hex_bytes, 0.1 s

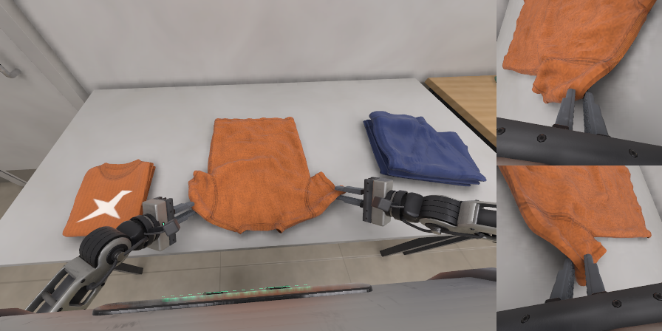R 272 492 246, -58 62 53, -3 -67 74, 16. L -167 496 197, 43 66 61, 3 67 -74, 14. Base. Head -4 55. Camera 1329, 0 82 57, 100 0 0

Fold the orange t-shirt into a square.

7C18167E8800800800DA57C27EA7EC800800800DF6800800800800800
